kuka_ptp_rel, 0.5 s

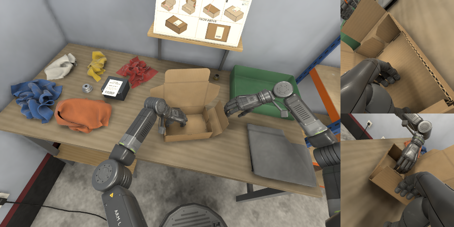R joints 78 44 -57 72 113 -79 -66, 573 -204 106, 7 21 -98, 4 98 21, 60, tips 15 9 125, 21 84 126, 4 85 125, -12 85 122, -27 87 109. L joints 78 25 -65 67 94 -71 -61, 600 82 19, 13 1 -99, 2 100 1, 57, tips 15 -11 125, 21 -82 125, 4 -83 125, -12 -83 121, -28 -85 109. Torso joints 197. Base. Camera 211 214 734, 54 -14 -83, -16 -99 6

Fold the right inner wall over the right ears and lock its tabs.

R: PTP_REL {A1 2.26, A2 -4.23, A3 -2.47, A4 2.58, A5 -1.92, A6 3.76, A7 6.27}
R: GRIP(60.3)
L: PTP_REL {A1 0.07, A2 0.02, A3 0.01, A4 0.05, A5 0.00, A6 -0.04, A7 0.06}
L: GRIP(60.5)
